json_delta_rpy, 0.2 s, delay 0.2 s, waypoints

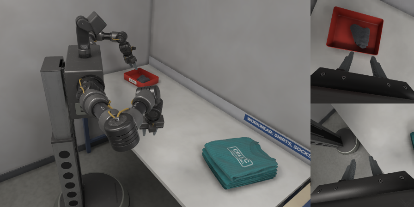R 329 -341 271, 1 34 -94, 100 -5 0, 39. L 408 626 180, 37 20 -91, 51 -86 2, 51. Base. Camera 99 -1268 1046, 22 82 -53, 97 -23 6

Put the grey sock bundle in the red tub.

{"right": {"position": {"x": 0.2, "y": -0.2, "z": 0.3}}, "left": {"position": {"x": -20.9, "y": -15.7, "z": 11.7}, "rotation": {"roll": -0.4, "pitch": 1.8, "yaw": 0.1}}, "base": {"forward": 0.1, "left": 0.0, "turn_left": 0.0}}
